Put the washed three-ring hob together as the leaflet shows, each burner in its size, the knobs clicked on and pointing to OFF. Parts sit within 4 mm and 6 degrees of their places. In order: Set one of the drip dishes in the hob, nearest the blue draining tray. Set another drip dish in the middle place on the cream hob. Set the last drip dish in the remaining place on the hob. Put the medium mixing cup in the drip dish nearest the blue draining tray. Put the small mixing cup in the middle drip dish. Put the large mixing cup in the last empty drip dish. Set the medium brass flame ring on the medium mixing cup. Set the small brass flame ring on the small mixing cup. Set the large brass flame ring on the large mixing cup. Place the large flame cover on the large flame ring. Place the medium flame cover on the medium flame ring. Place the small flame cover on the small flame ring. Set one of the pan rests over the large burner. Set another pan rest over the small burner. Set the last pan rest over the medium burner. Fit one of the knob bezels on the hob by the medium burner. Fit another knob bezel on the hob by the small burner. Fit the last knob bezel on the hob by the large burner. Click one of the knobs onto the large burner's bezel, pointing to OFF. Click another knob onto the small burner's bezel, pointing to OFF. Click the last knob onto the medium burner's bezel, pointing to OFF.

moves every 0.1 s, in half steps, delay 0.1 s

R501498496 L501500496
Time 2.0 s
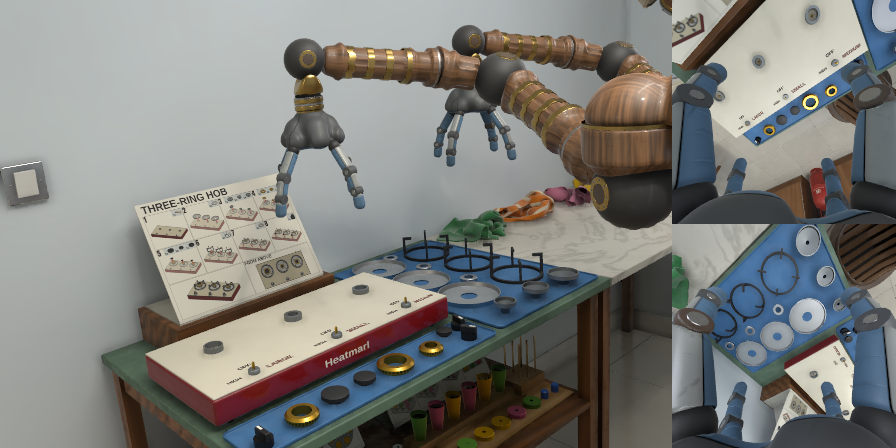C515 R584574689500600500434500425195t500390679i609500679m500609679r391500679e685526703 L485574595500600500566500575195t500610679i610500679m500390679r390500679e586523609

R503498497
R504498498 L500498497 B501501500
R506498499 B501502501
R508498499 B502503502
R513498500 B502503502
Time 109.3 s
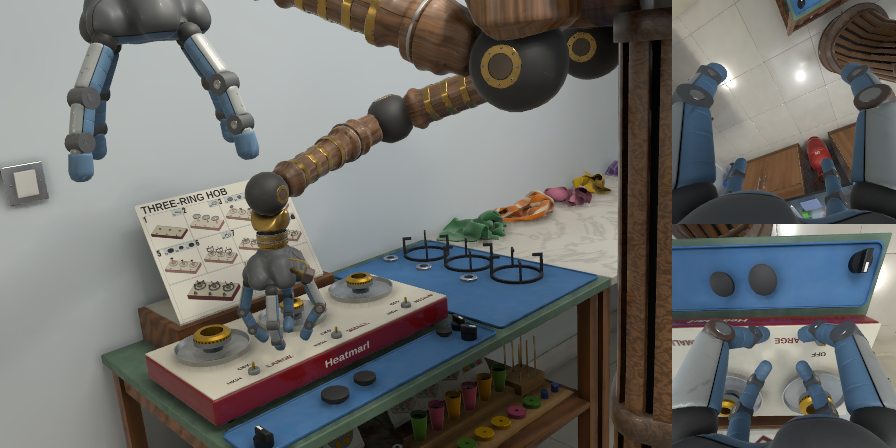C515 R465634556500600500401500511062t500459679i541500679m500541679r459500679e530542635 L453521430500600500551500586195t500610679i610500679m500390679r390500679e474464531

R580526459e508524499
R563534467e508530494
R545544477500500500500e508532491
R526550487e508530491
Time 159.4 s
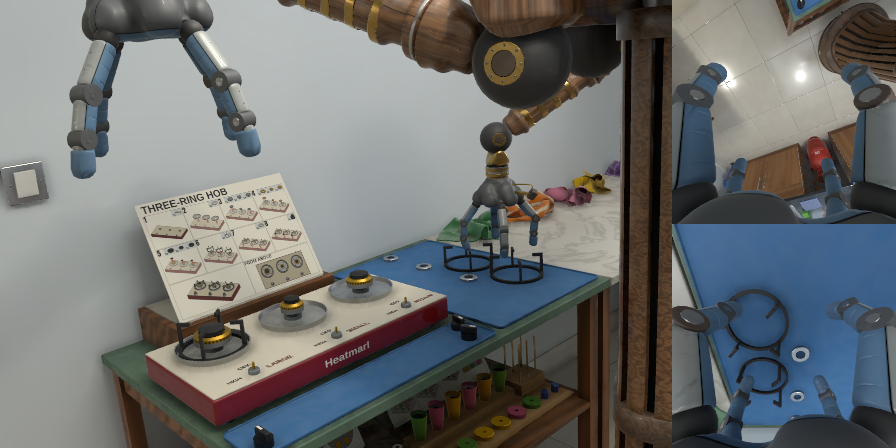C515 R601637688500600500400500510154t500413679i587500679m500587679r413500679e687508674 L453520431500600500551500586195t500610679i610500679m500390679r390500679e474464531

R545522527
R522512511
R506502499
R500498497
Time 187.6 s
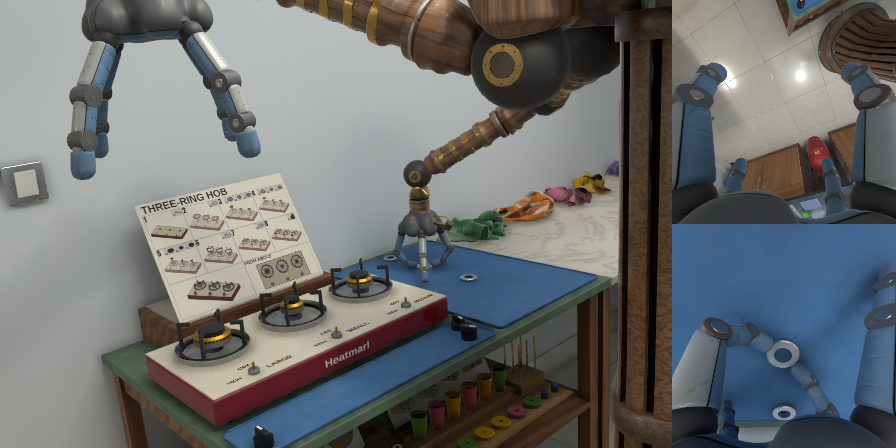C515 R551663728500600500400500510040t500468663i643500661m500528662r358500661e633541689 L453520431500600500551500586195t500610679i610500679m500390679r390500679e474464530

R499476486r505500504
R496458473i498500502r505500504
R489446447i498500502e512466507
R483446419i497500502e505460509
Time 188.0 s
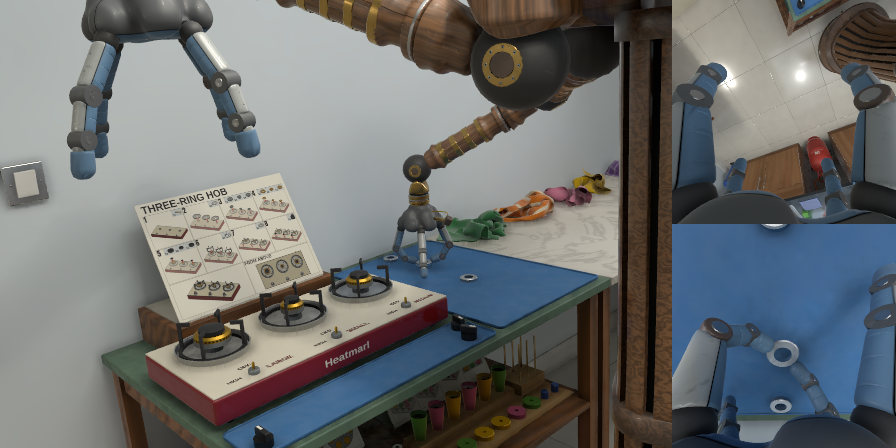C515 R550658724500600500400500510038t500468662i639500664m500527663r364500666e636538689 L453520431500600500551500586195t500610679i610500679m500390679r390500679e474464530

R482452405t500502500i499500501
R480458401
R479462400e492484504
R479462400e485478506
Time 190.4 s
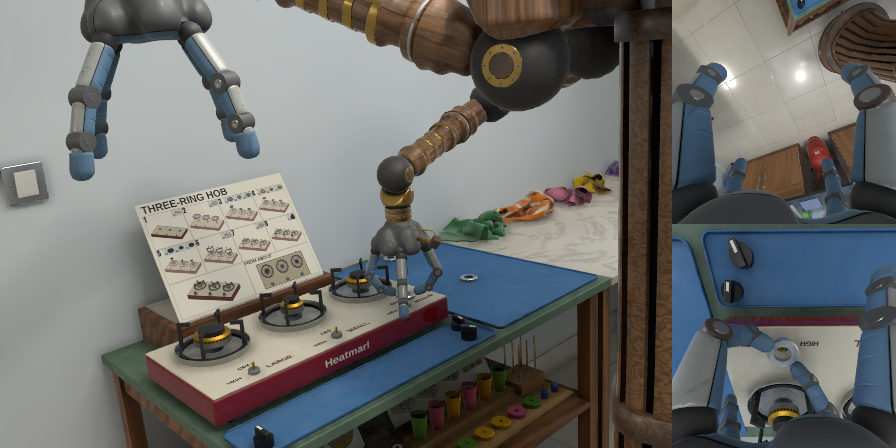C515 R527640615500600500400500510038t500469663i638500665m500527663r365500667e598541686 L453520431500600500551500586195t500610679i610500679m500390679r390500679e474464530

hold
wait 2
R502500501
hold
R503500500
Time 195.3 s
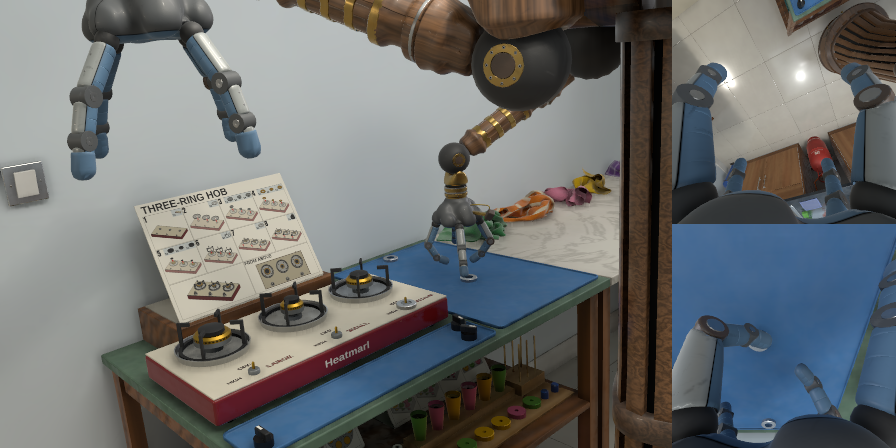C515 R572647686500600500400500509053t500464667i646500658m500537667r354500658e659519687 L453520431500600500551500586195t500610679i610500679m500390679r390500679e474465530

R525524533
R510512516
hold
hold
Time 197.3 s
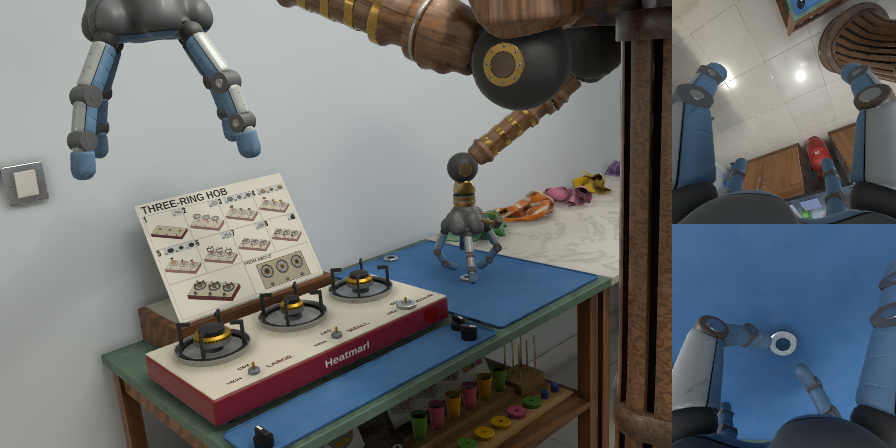C515 R578657695500600500400500509053t500464667i646500658m500537667r354500658e661524686 L453520431500600500551500586195t500610679i610500679m500390679r390500679e474464530

R498524499t500504496m500495496
Rm500495497
R503498497m500495499
R503500497t500501500m500495500
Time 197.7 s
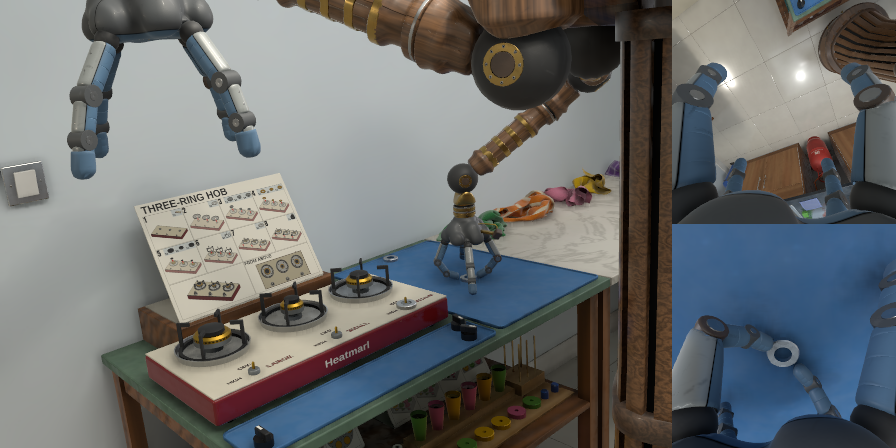C515 R577663695500600500400500509045t500467663i646500658m500533663r354500658e660529686 L453520431500600500551500586195t500610679i610500679m500390679r390500679e474464530

Rt500501500m500496500
Rt500502500
Rt500503500m500499500
Rt500499499i499500501m500497498r501500501
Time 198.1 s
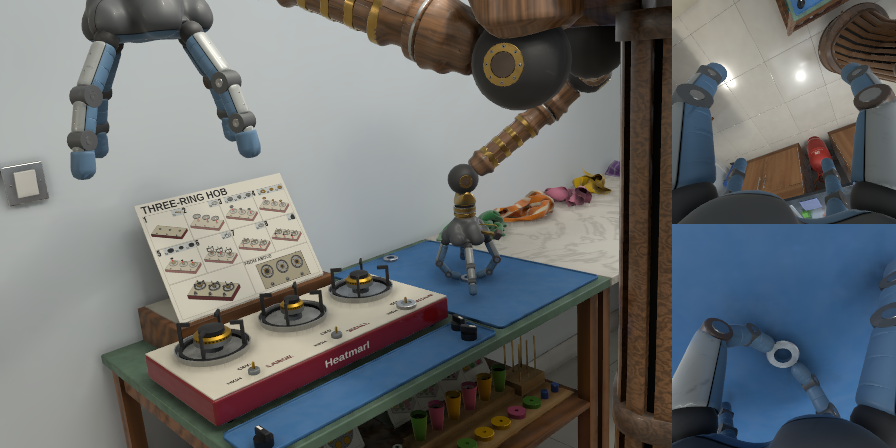C515 R578663695500600500400500509040t500469663i646500658m500529663r354500658e660529686 L453520431500600500551500586195t500610679i610500679m500390679r390500679e474464530

Rt500499499i495500504m500496498r506500505
Rt500501499i494500505m500494498r507500506
R500496497t500502499i493500505r508500506
R495476491i492500506r507500505
R487456479i492500506r506500505e491470508
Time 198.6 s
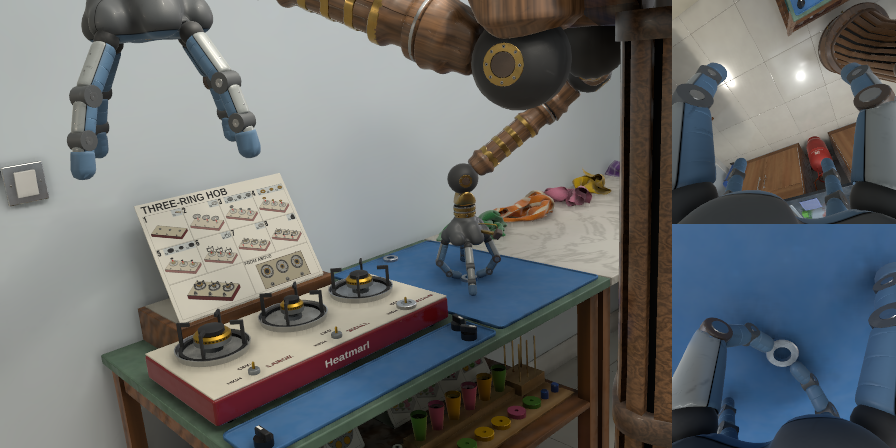C515 R577662695500600500400500510038t500468663i639500663m500526663r362500664e660529686 L453520431500600500551500586195t500610679i610500679m500390679r390500679e474464531

R469444456r505500504
R451442437
R441446426i498500501r501500500
R440452422e449494515
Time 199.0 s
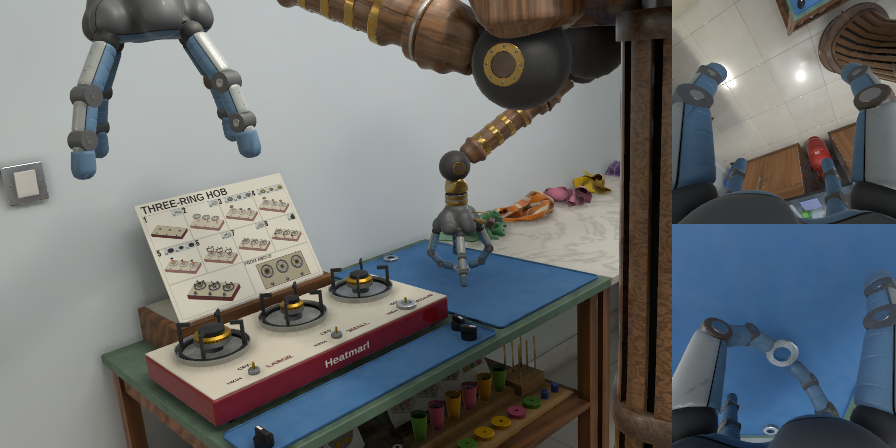C515 R569651684500600501400500510038t500468663i633500668m500526663r367500668e657523688 L453520431500600500551500586195t500610679i610500679m500390679r390500679e474464530

R438454421r501500500e440496516
R438454421e436498515
R439454419e435498514
R438454421e429502511
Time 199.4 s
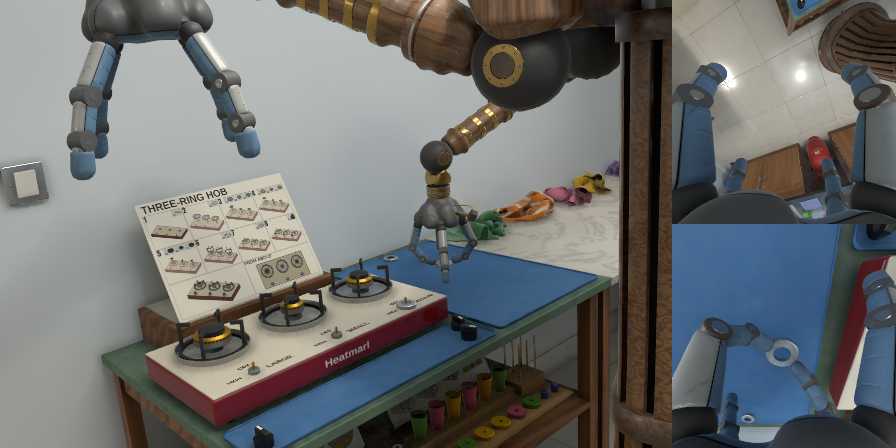C515 R556641667500600501400500510038t500468663i631500668m500526663r368500668e646521691 L453520431500600500551500586195t500610679i610500679m500390679r390500679e474465531

R438456421e424502510
R439456419e418500508
R438458418e414506504
R437464420e408512499
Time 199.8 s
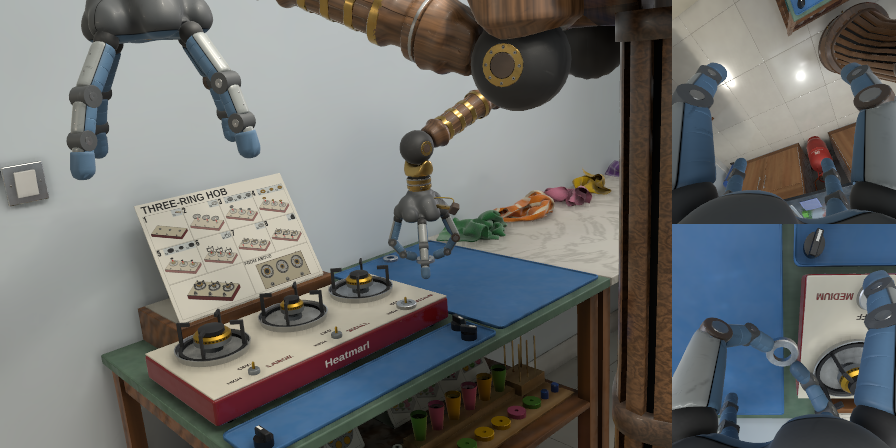C515 R542631650500600501400500510038t500468663i631500668m500526663r368500668e630521693 L453520431500600500551500586195t500610679i610500679m500390679r390500679e474464531

R436472417e403512495
R433480414e397516490
R433486414e395522483
R433488414e394520478
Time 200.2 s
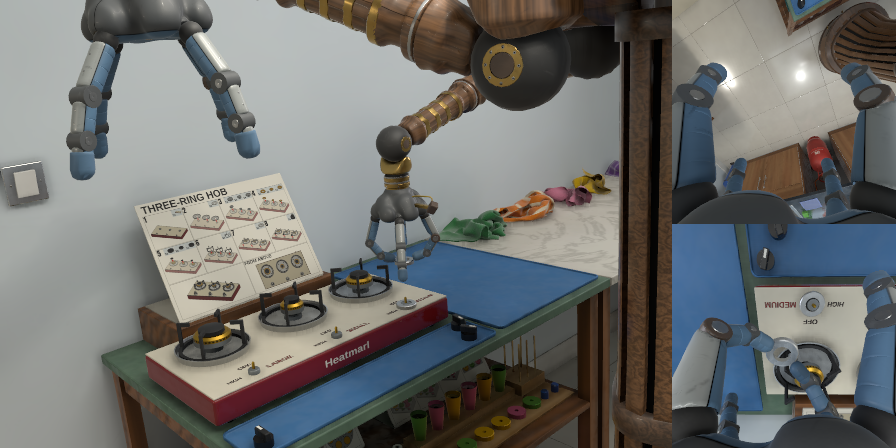C515 R527626632500600500400500510038t500468663i631500668m500526663r368500668e609523692 L453521431500600500551500586195t500610679i610500679m500390679r390500679e474464531

R433490414e396522472
R434494413e394520465
R435494416e398522458
R435496416e402522453
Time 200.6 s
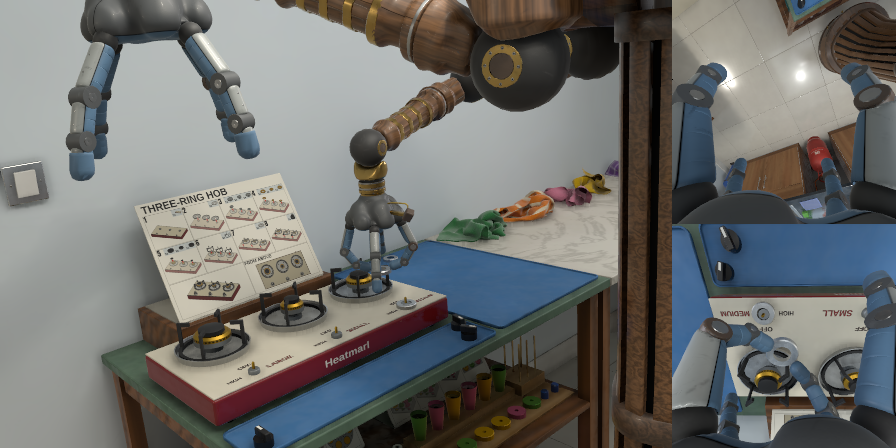C515 R512624613501600501400501510038t500468663i631500668m500526663r368500668e586528686 L453521431500600500551500586195t500610679i610500679m500390679r390500679e474464530

R433500414e403516449
R435502416
R443508425
R452522435
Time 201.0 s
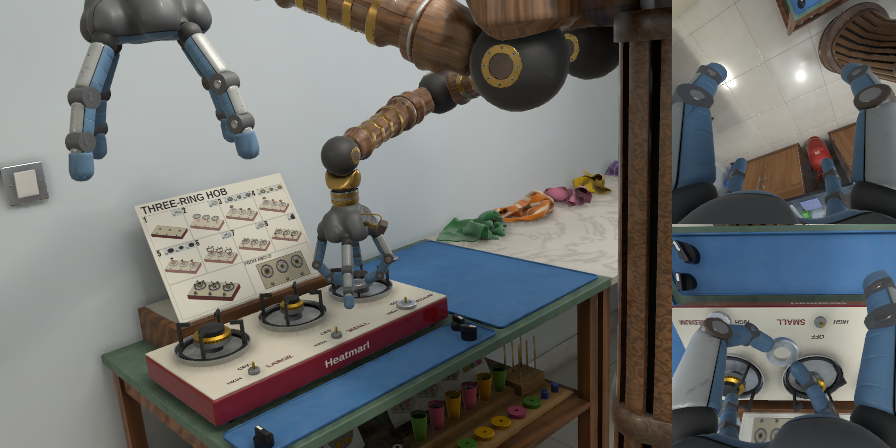C515 R497625595501600500400501510038t500468663i631500668m500526663r368500668e564531674 L453521430500600500551500586195t500610679i610500679m500390679r390500679e474464530

R456542443e444528449
R461558450
R475560467
R490550484
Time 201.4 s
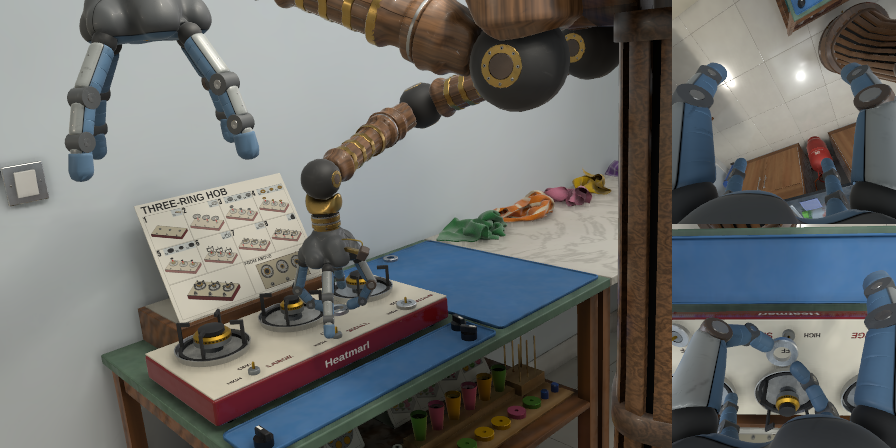C515 R487635582501600500400501510038t500468663i631500668m500526663r368500668e551538662 L453521430500600500551500586195t500610679i610500679m500390679r390500679e474464530

R498528496
hold
hold
hold
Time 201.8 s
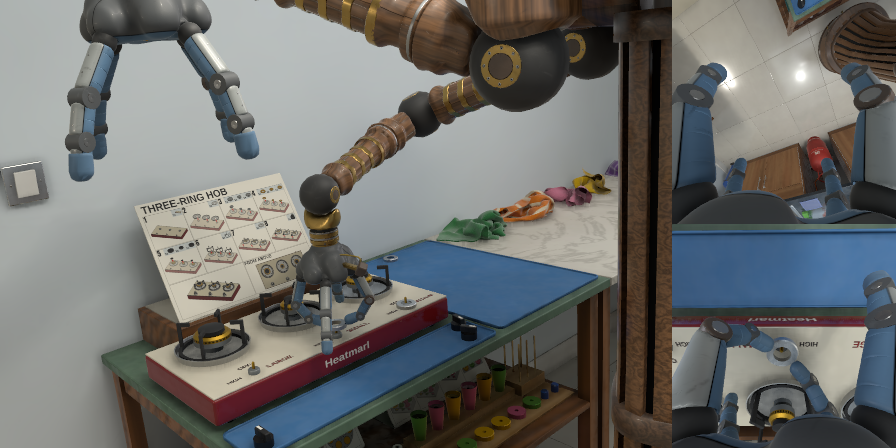C515 R486640581501600500400500510038t500468663i631500668m500526663r368500668e549543659 L453521430500600500551500586195t500610679i610500679m500390679r390500679e474464530

hold
hold
hold
R505498504
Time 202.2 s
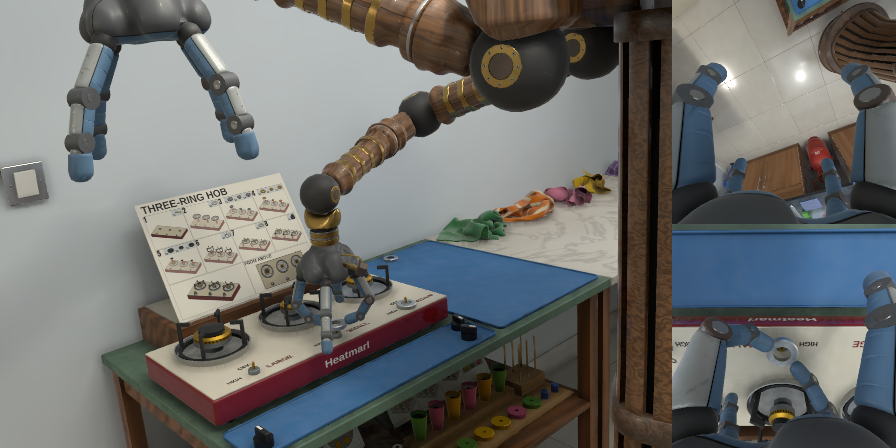C515 R486640581500600500400500509038t500468663i631500668m500526663r368500668e550543659 L453521430500600500551500586195t500610679i610500679m500390679r390500679e474464530

R506498505
hold
hold
hold
R501502498
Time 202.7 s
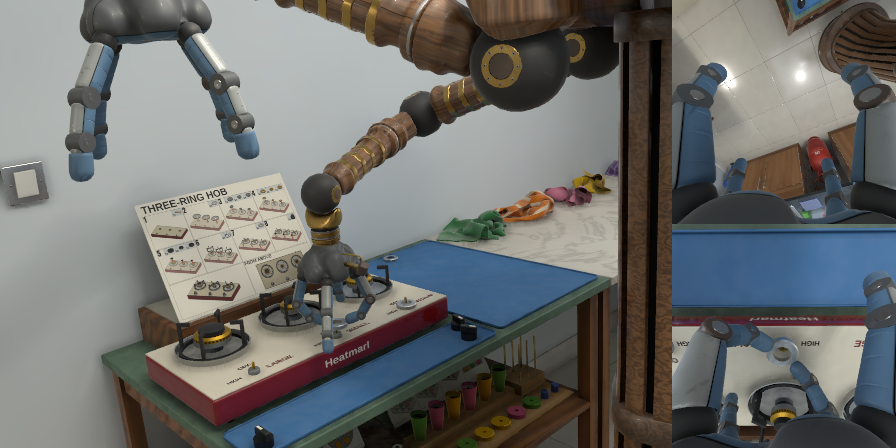C515 R487640582500600500400500510038t500468663i631500668m500526663r368500668e550543660 L453521430500600500551500586195t500610679i610500679m500390679r390500679e474464530

R501508498
R500516500
R502524501e498510493
R503524503e498510493
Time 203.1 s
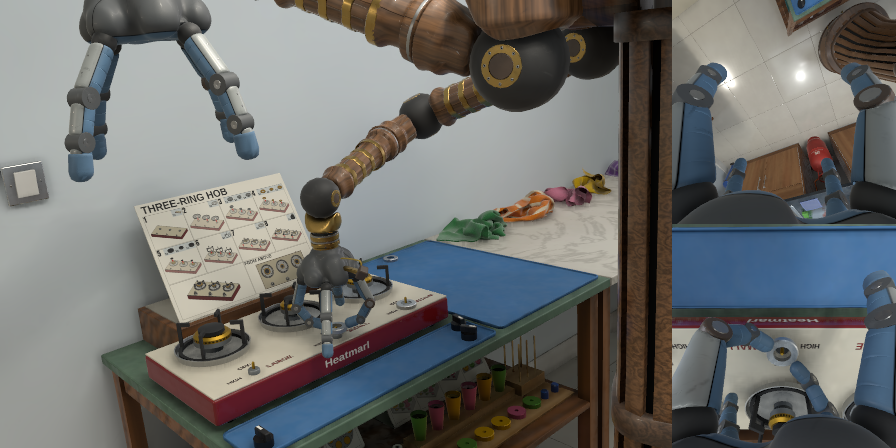C515 R486643581500600500400500509038t500468663i631500668m500526663r368500668e550544659 L453521430500600500551500586195t500610679i610500679m500390679r390500679e474464530

R503518500e499510494
R503510500
hold
hold
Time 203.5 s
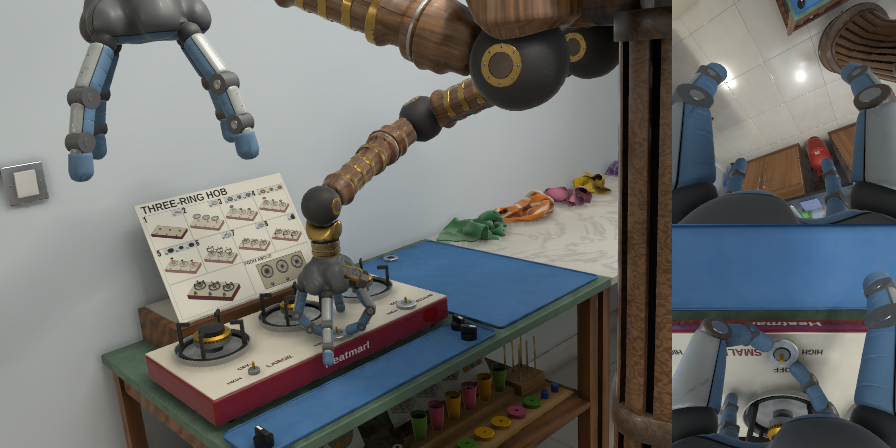C515 R486646581500600500400500509038t500468663i631500668m500526663r368500668e550545658 L453521430500600500551500586195t500610679i610500679m500390679r390500679e474464530

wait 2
R504498501t500501500m500498499
R504496501t500501500m500499500
Rt500499501m500501500
Rt500499501m500502500
Rt500497504m500503500
Rt500493508i506500496m500510504r494500496
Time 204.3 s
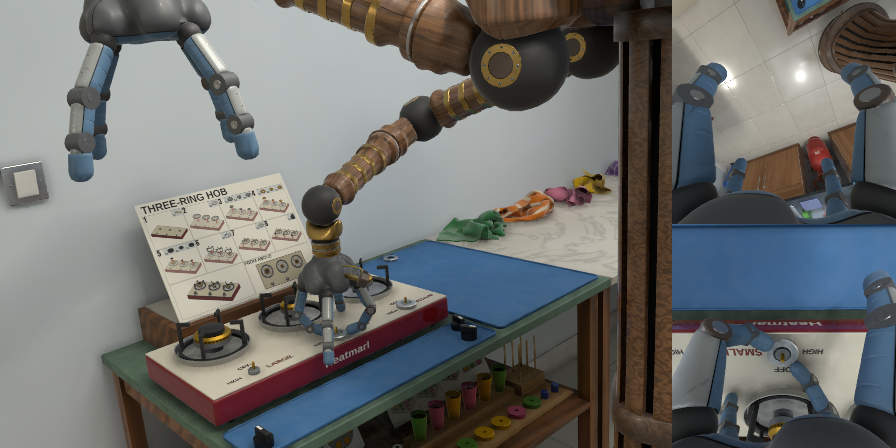C515 R486646582500600500400500509040t500467664i631500668m500527663r368500668e550545659 L453521430500600500551500586195t500610679i610500679m500390679r390500679e474464530

R502498501t500494506i510500493r490500493
Rt500498501i511500492r489500492
Rt500501497i509500493r491500493
hold
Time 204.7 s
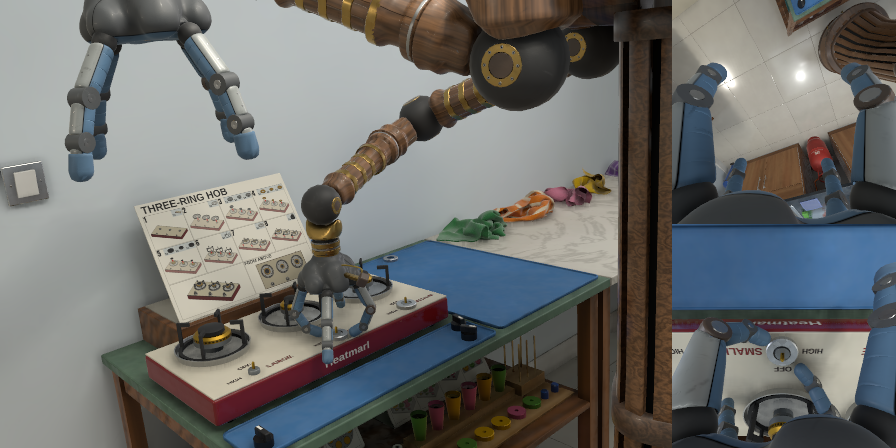C515 R486646582500600500400500510054t500462669i641500662m500536667r359500661e550545659 L453521430500600500551500586195t500610679i610500679m500390679r390500679e474464530

R503494500t500502497i503500497r497500497
R505472507t500501499
R507448516i501500499r499500499
R514430537500502500500m500500499e521458535
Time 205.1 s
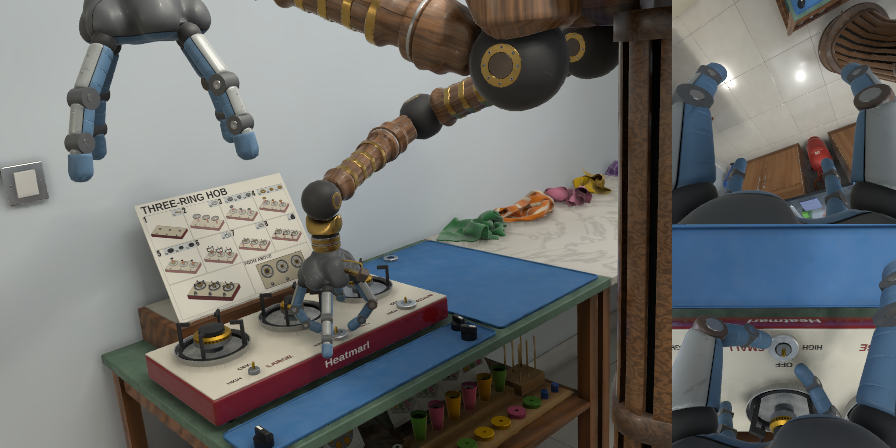C515 R487642583500600500400500510052t500464666i645500658m500536667r355500658e550544659 L453521430500600500551500586195t500610679i610500679m500390679r390500679e474464530

R520424558500504500500e535448549
R523434570500504500500
R524450574500504500500
R527472584501506498500e559478545
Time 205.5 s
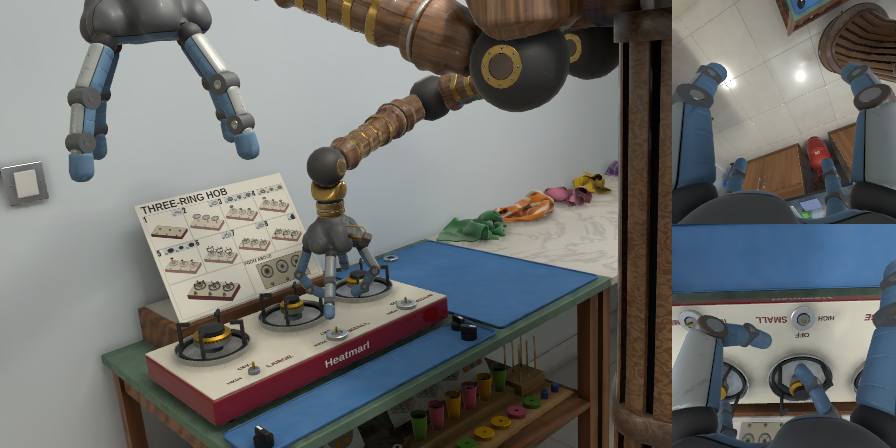C515 R490627595499600500401499512052t500464666i646500658m500536666r354500658e558535669 L453521430500600500551500586195t500610679i610500679m500390679r390500679e474464530

R530488597500506497500e564480545
R532496603498506499500e574484545
R535496606500506500500e575486541
R536496607501506498500e578488538
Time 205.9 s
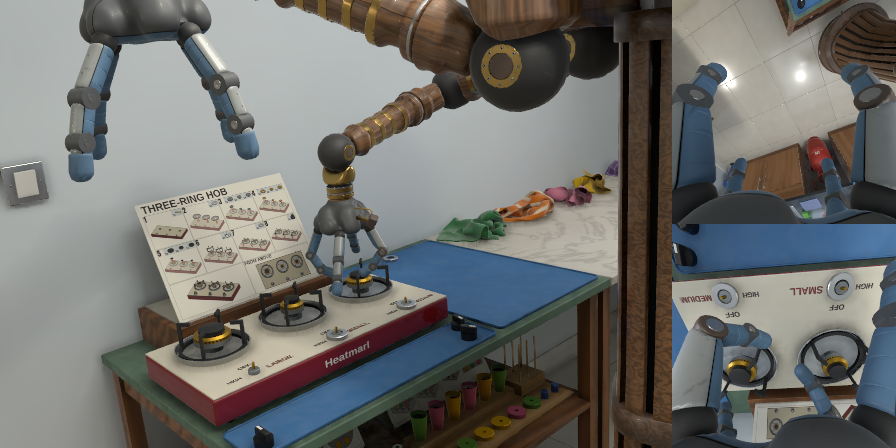C515 R497625616500600500401500516052t500464666i646500658m500536666r354500658e573530680 L453521430500600500551500586195t500610679i610500679m500390679r390500679e474464530

R535496609501508498500e573488531
R533496608500508500500e571486527
R532498606500506500500e569488523
R532498606500506500500e563490518
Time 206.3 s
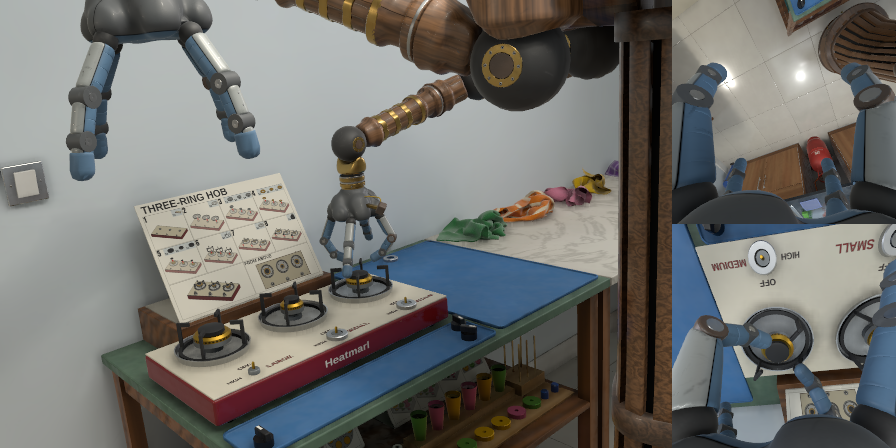C515 R504624640500600500402500521052t500464666i646500658m500536666r354500658e591527688 L453521431500600500551500586195t500610679i610500679m500390679r390500679e474464530

R532498606503506500500e560488515
R533498605503506500500e555494512
R533500605500508500500e552494509
R533502605500508500500e546494507
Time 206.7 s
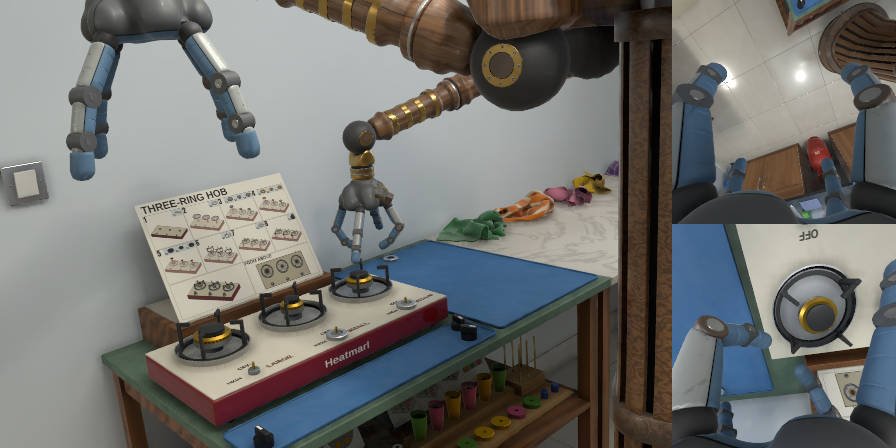C515 R511624664500600500403500526052t500464666i646500658m500536666r354500658e606524691 L453521431500600500551500586195t500610679i610500679m500390679r390500679e474464530

R533502605503506500500e540498505
R533504605503506500500e539500503
R533506605500506500500e530504501
R533516602500506500500e523506501
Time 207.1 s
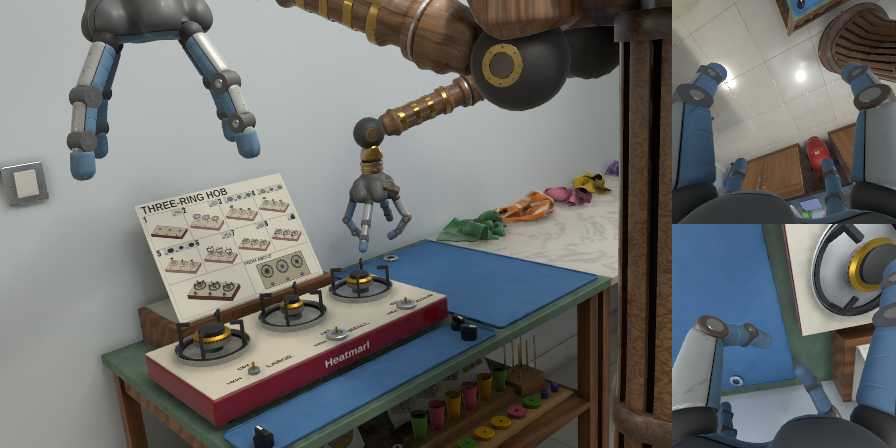C515 R518626688500600500405500531052t500464666i646500658m500536666r354500658e617523693 L453520431500600500551500586195t500610679i610500679m500390679r390500679e474464530

R530526599502508501500
R531534598503508500500
R530538597503506500500e498526496
R530542597503506500500e488526495
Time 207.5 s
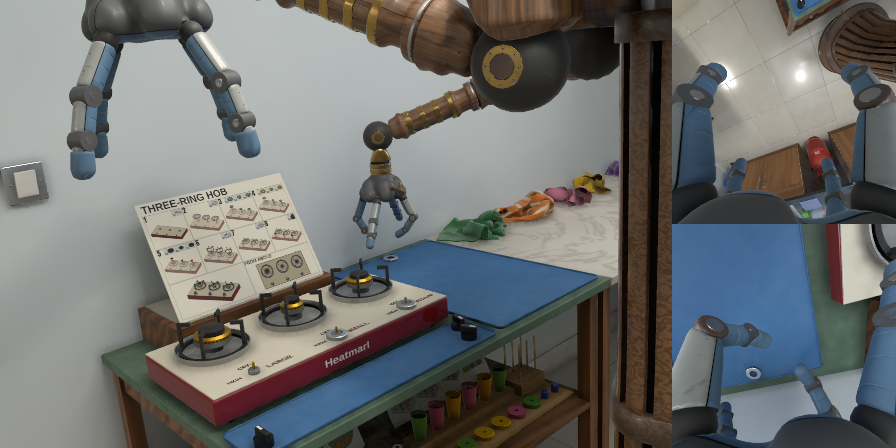C515 R524632710500600499406501535052t500464666i646500658m500536666r354500658e622527692 L453520431500600500551500586195t500610679i610500679m500390679r390500679e474465530

R531542595503506500500e484530495
R529542594502506501500e484534492
R528542595502506501500e471534492
R528542592503506500500
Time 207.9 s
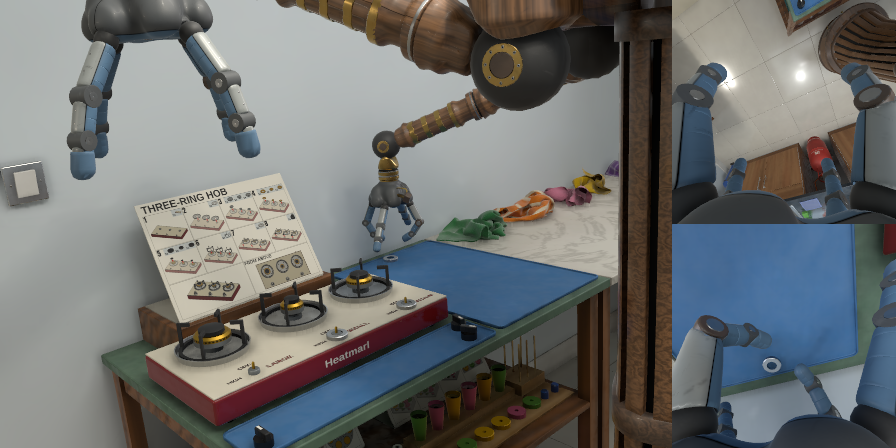C515 R531642732500600498408501539052t500464666i646500658m500536666r354500658e620533691 L453520431500600500551500586195t500610679i610500679m500390679r390500679e474464530

R527542587504506501500
R521538566504504501500
R513532541
R503518518
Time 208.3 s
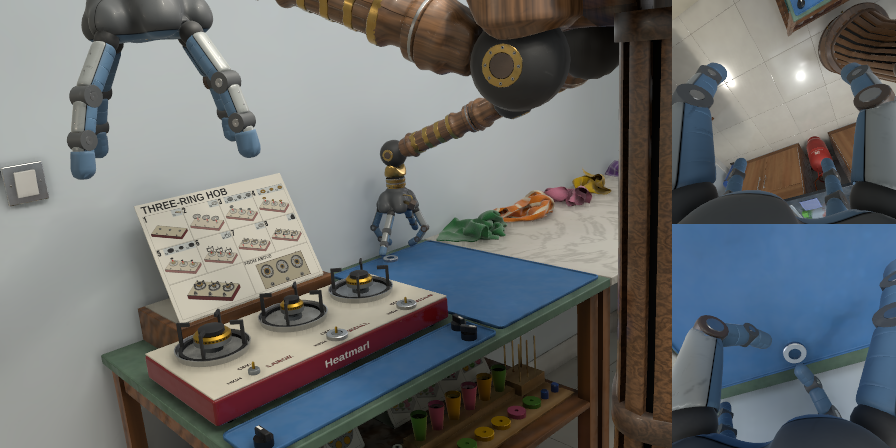C515 R536651750500600498409500542052t500464666i646500658m500536666r354500658e613541689 L453520431500600500551500586195t500610679i610500679m500390679r390500679e474464530

hold
hold
hold
hold
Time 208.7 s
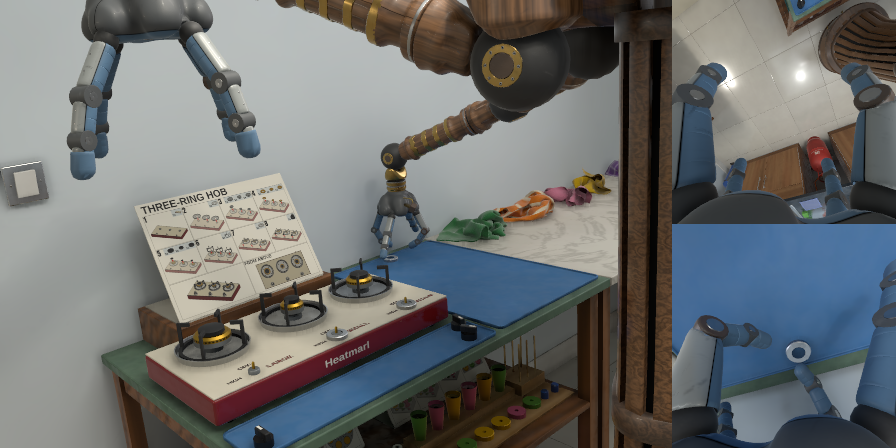C515 R536653751500600500409500543052t500464666i646500658m500536666r354500658e611543688 L453520431500600500551500586195t500610679i610500679m500390679r390500679e474464530

hold
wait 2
R499496494
R501494493
hold
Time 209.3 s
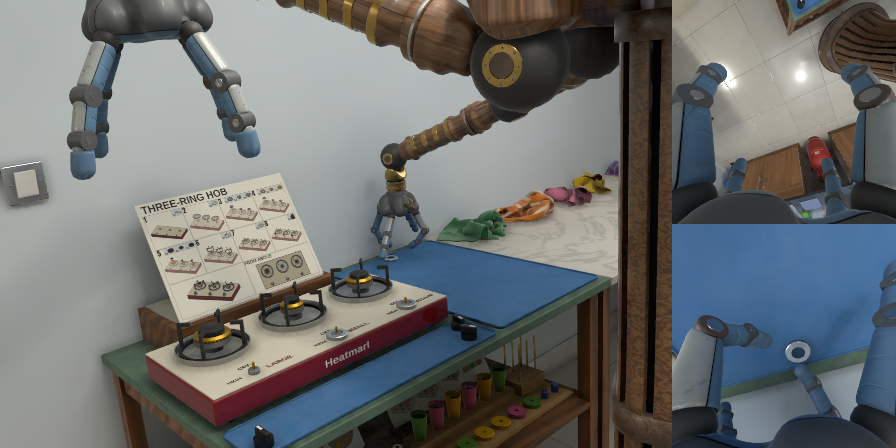C515 R536653751500600500410500543052t500464666i646500658m500536666r354500658e611543688 L453520431500600500551500586195t500610679i610500679m500390679r390500679e474464530

hold
R500498497
hold
R500514497
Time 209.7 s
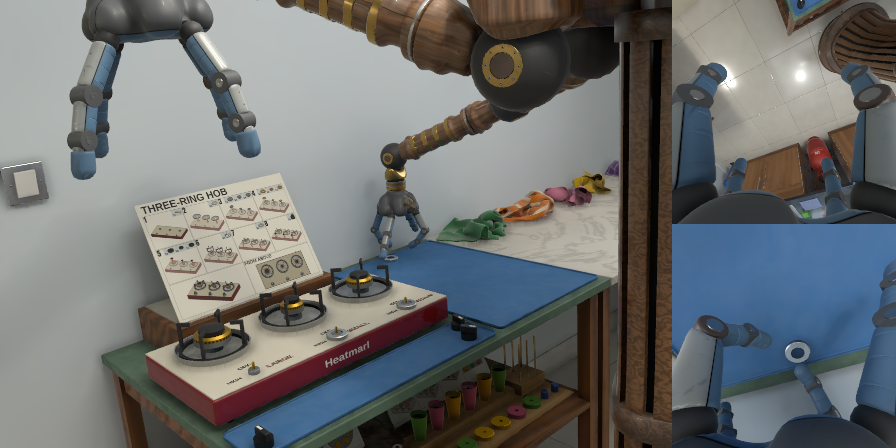C515 R536653751500600500410500543052t500464666i646500658m500536666r354500658e611543688 L453520431500600500551500586195t500610679i610500679m500390679r390500679e474464530

R500536500
R501546498501502498500e459530484
R503542497e459526487
R511524493e488514493
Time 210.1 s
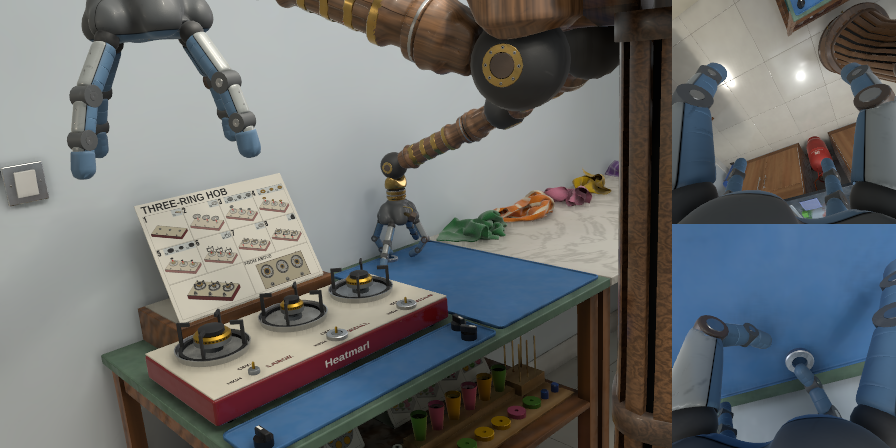C515 R536661751500600500410501543052t500464666i646500658m500536666r354500658e607547686 L453520431500600500551500586195t500610679i610500679m500390679r390500679e474464530

R524508486e522504502
R534500484m500501502
R532496483m500501501
R520484488m500501501
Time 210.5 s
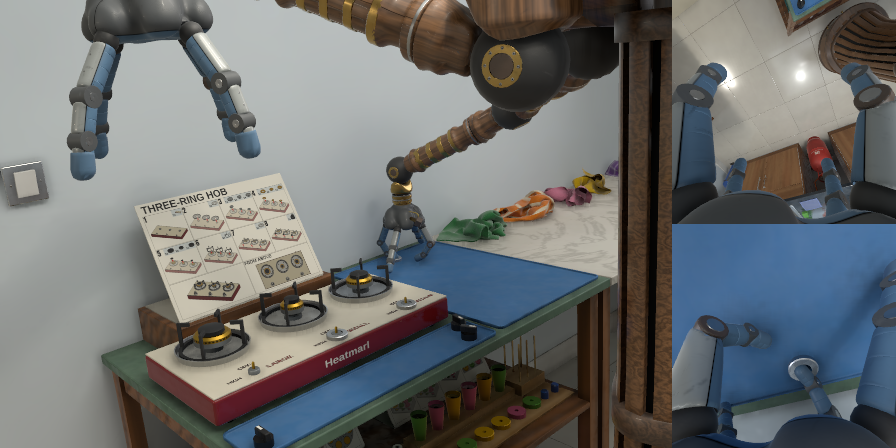C515 R541663749500600501410500543052t500464666i646500658m500536666r354500658e612548687 L453520431500600500551500586195t500610679i610500679m500390679r390500679e474464530

R504466495
R483464504498504499500
R468474510498508499500
R461486512500510500500
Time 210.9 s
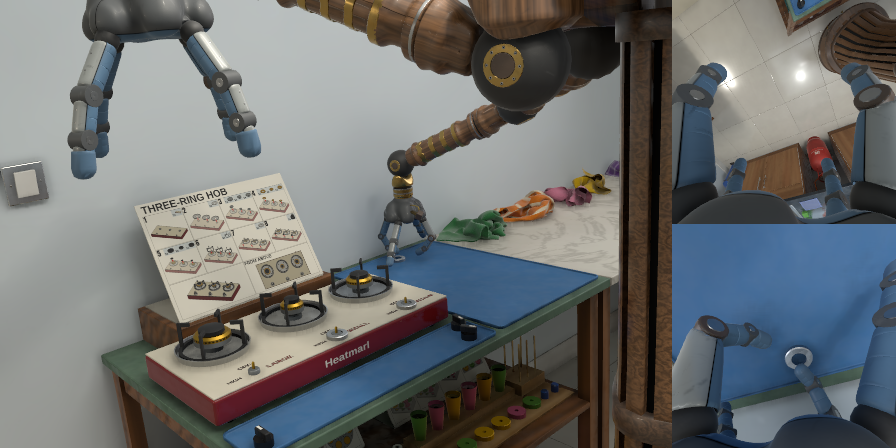C515 R540658750500600500411500545053t500464666i646500658m500536666r354500658e615545688 L454520431500600500551500586195t500610679i610500679m500390679r390500679e474465530

R463490514500510500500
R475494508500508500500
hold
hold
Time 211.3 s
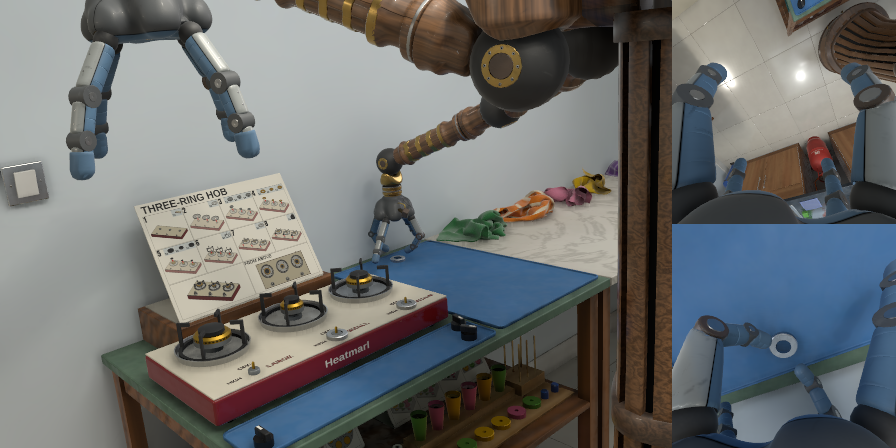C515 R533657752501600499414501551053t500464666i646500658m500537666r354500658e604546686 L453520431500600500551500586195t500610679i610500679m500390679r390500679e474464530

hold
hold
hold
R500520500e472512487
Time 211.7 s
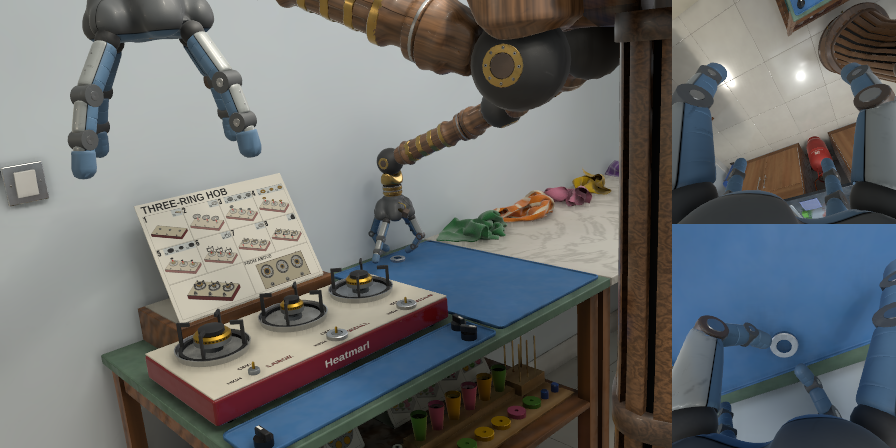C515 R534656752500600500414500551053t500464666i646500658m500537666r354500658e605546686 L454520431500600500551500586195t500610679i610500679m500390679r390500679e474464530

R502542501502500501500t500502498m500497497e460524483
R501532498t500505497m500495497
R501508498m500495497
Rt500503498m500496498
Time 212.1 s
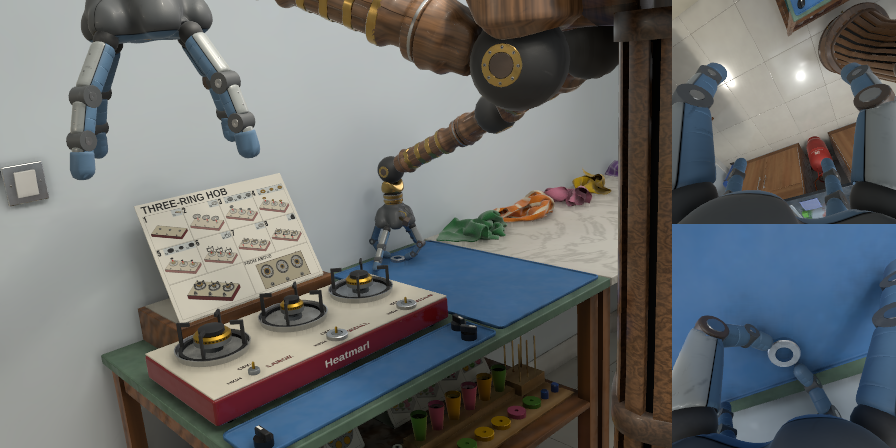C515 R534663753500600500414500551046t500467664i646500658m500533664r354500658e601549684 L453520431500600500551500586195t500610679i610500679m500390679r390500679e474464530

R501496496m500495499
hold
Rt500501500
Rt500502500m500498500
